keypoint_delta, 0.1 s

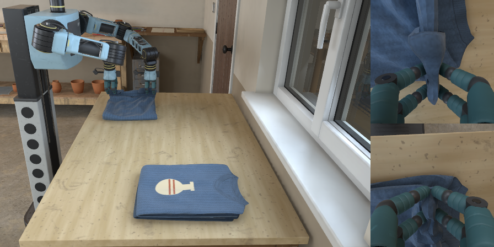R -386 601 1719, -1 99 12, 0 -12 99, 0, tips 19 -10 128, 19 6 128, -19 8 128, -19 -9 128. L -172 600 1736, -1 99 13, 0 -13 99, 4, tips 18 11 128, 19 -9 129, -19 -9 129, -19 10 129. Base. Camera 1450, 1 41 91, 100 -3 0

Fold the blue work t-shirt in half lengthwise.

R499513509500499507500499498t500522487i500469478m500468477r500533476 L498513509501500499501499508t500478487i500534476m500534476r500466476 B500500500
